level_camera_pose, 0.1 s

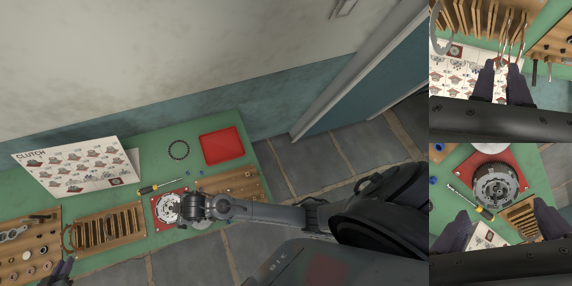R -128 793 29, -34 94 -1, -10 -4 -99, 94. L -565 852 -157, -23 71 67, -94 1 -33, 22. Base. Head -39 69. Camera 1774, 0 93 36, 100 0 0
R468698257466594499490496401094 L359713211477571567406501467022 B500500500 E500500

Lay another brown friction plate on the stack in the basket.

R468698257467594499490495401094 L357716213479571567405500470022
